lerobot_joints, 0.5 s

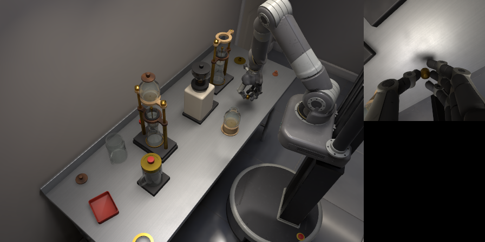R joints 9 41 -32 129 49 29 46, 374 -251 862, 0 0 -100, -79 -62 0, 20, tips 0 -20 175, 30 14 176, 0 23 179, -30 14 176. Torso joints 832. Base. Camera 238 1011 2064, 26 -59 -77, -91 -41 1
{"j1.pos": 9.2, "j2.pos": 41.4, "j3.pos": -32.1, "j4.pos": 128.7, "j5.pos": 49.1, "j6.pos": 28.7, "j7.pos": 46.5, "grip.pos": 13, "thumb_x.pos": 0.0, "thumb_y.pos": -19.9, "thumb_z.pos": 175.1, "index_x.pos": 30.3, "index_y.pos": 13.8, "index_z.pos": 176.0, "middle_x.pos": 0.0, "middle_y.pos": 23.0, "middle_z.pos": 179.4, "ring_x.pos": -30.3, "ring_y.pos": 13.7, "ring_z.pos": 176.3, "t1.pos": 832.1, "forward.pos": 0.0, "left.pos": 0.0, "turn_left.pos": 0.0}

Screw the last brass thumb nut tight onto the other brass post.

{"j1.pos": 7.0, "j2.pos": 30.7, "j3.pos": -39.2, "j4.pos": 120.5, "j5.pos": 19.5, "j6.pos": 44.8, "j7.pos": 31.9, "grip.pos": 4, "thumb_x.pos": 0.0, "thumb_y.pos": -19.6, "thumb_z.pos": 175.5, "index_x.pos": 30.3, "index_y.pos": 16.9, "index_z.pos": 177.9, "middle_x.pos": 0.0, "middle_y.pos": 14.8, "middle_z.pos": 177.3, "ring_x.pos": -30.3, "ring_y.pos": 15.7, "ring_z.pos": 177.2, "t1.pos": 832.1, "forward.pos": -0.1, "left.pos": 0.0, "turn_left.pos": 0.0}
